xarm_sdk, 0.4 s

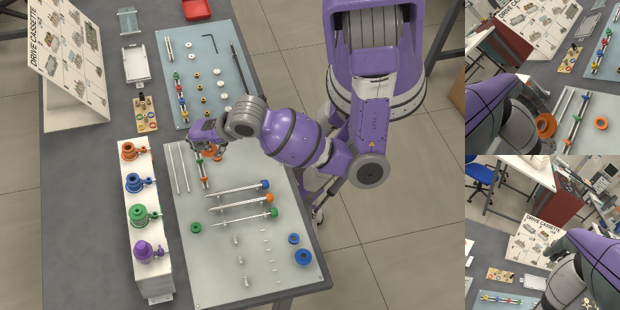R 355 3 480, 0 0 -100, 100 0 0, 96, tips 15 -12 123, 21 106 124, 4 106 125, -13 107 122. L 324 249 151, -1 0 -100, -96 29 1, 33, tips 15 -22 124, 24 -71 126, 6 -71 125, -10 -42 57. Base. Camera 191 944 1141, 6 -57 -82, -99 -11 0
right.set_servo_cartesian([355.2, 3.1, 479.6, -179.9, 0.1, 90.0])
right.set_gripper_position(850)
right.move_thumb(14.9, -12.1, 123.1)
right.move_index(21.1, 105.6, 124.2)
right.move_middle(3.9, 106.3, 125.3)
right.move_ring(-12.5, 106.7, 121.6)
left.set_servo_cartesian([324.1, 249.1, 151.4, 179.7, -0.1, -106.7])
left.set_gripper_position(295)
left.move_thumb(15.1, -22.5, 124.2)
left.move_index(24.1, -70.6, 125.5)
left.move_middle(6.3, -71.0, 125.0)
left.move_ring(-9.8, -42.1, 56.6)
base.move(0.0, 0.0, 0.0)

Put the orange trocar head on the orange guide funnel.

right.set_servo_cartesian([355.4, 2.8, 479.7, -179.9, 0.1, 90.0])
left.set_servo_cartesian([382.9, 264.9, 179.4, 179.7, 0.1, -64.5])
left.set_gripper_position(165)
left.move_thumb(16.9, -43.2, 119.2)
left.move_index(22.8, -60.1, 122.8)
left.move_middle(6.0, -60.4, 121.7)
left.move_ring(-9.8, -42.9, 55.8)
base.move(-0.1, -0.1, 0.0)
